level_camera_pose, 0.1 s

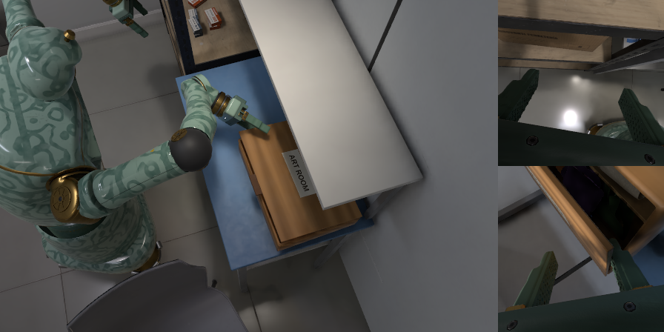R 35 1019 549, 84 40 -36, -27 89 35, 56. L -356 1076 990, 47 88 2, 13 -4 -99, 90. Base. Camera 1144, 0 92 40, 100 0 0
R509755387584540464473589535056 L411769497547588502513496401090 B500500500

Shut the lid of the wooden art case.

R508756388583541463475588539055
